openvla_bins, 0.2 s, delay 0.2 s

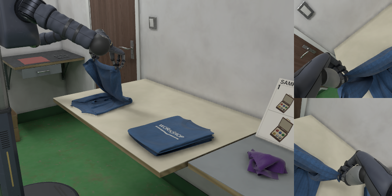R -171 -182 1893, 5 94 34, 81 -24 53, 0, tips 14 37 126, 21 51 126, 4 53 126, -12 47 122, -28 49 110. L -333 -253 2109, 5 94 34, -81 24 -53, 1, tips 14 -37 125, 22 -53 126, 3 -52 127, -13 -48 122, -27 -49 109. Base. Camera 1489, -2 -95 -32

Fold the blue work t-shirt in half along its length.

128 128 128 128 128 128 0 128 128 128 128 128 128 128 128 128 128 128 128 128 128 128 128 128 128 128 128 128 0 128 128 128 128 128 128 128 128 128 128 128 128 128 128 128 158 128 128
